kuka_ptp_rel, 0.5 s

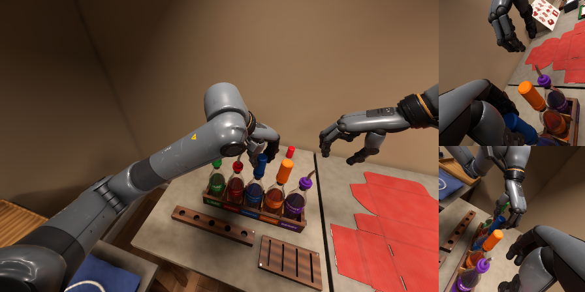R joints 87 109 -71 126 134 -57 -32, 465 -240 313, 2 5 -100, 44 90 6, 37, tips 16 20 124, 26 73 125, 6 74 125, -13 40 66. L joints 50 28 -39 125 50 -89 29, 480 -63 258, 2 -6 -100, -62 78 -6, 24, tips 17 -24 124, 25 -65 125, 6 -64 124, -14 -43 56. Torso joints 689. Base. Head 8 41. Camera 133 11 601, 75 10 -66, 13 -99 0

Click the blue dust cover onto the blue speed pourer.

R: PTP_REL {A1 0.03, A2 0.13, A3 0.03, A4 0.13, A5 0.03, A6 0.02, A7 0.02}
R: GRIP(37.5)
L: PTP_REL {A1 2.74, A2 -0.36, A3 2.44, A4 0.26, A5 2.79, A6 -2.90, A7 1.01}
L: GRIP(38.1)
L: SET_thumb({thumb_x -0.2, thumb_y 9.6, thumb_z 0.3})
L: SET_index({index_x 1.2, index_y -11.5, index_z 0.1})
L: SET_middle({middle_x 0.0, middle_y -11.4, middle_z 0.2})
L: SET_ring({ring_x -0.2, ring_y 0.5, ring_z 3.9})
